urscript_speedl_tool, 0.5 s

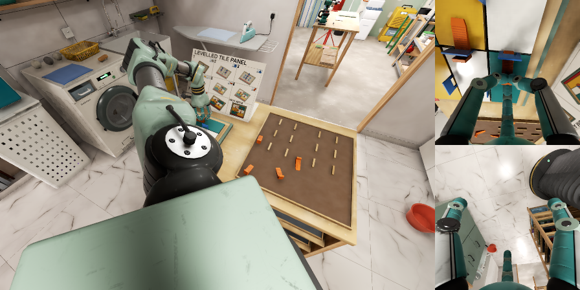R 460 376 -423, 0 100 0, -33 0 95, 142, tips 0 -82 147, 71 41 147, -71 41 147. L -74 585 677, 9 100 -5, -13 6 99, 2, tips 0 8 145, 6 -1 144, -10 -6 147. Base. Head 71 50. Camera 644, 0 77 64, 100 0 0

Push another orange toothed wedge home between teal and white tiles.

speedl(in_tool([0.000, 0.000, 0.000, 0.00, 0.00, 0.00]), a=5) # right
rq_move(0) # right
set_thumb([0.000, 0.000, 0.000]) # right
set_index([0.000, 0.000, 0.000]) # right
set_middle([0.000, 0.000, 0.000]) # right
speedl(in_tool([0.024, 0.017, 0.005, -0.03, 0.04, 0.00]), a=5) # left
rq_move(255) # left
set_thumb([0.000, 0.014, 0.008]) # left
set_index([0.020, -0.001, 0.011]) # left
set_middle([-0.017, -0.014, 0.015]) # left
set_base([0.000, 0.000, 0.000])
set_head([0.00, 0.00])
